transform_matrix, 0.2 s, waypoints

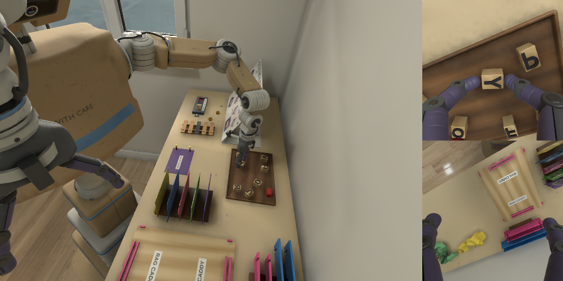R 389 -131 457, 0 0 -100, 0 100 0, 126, tips 0 -74 146, 0 74 147. L 359 457 32, 0 0 -100, -16 99 0, 30, tips 0 23 146, 0 -24 146. Base. Camera 620 -137 737, -43 59 -68, 79 61 4
right matrix: -1.000 0.000 -0.002 0.389 0.000 1.000 -0.002 -0.131 0.002 -0.002 -1.000 0.457; gripper: 0.126; thumb: 0.000 -0.074 0.146; index: 0.000 0.074 0.147
left matrix: -0.987 -0.160 0.001 0.359 -0.160 0.987 -0.003 0.457 0.000 -0.003 -1.000 0.032; gripper: 0.030; thumb: 0.000 0.023 0.146; index: 0.000 -0.024 0.146
base: 0.000 0.000 0.000

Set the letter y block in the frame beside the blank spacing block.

right matrix: -1.000 0.000 -0.001 0.389 0.000 1.000 -0.001 -0.131 0.001 -0.001 -1.000 0.457
left gripper: 0.022; thumb: 0.000 0.018 0.146; index: 0.000 -0.020 0.146
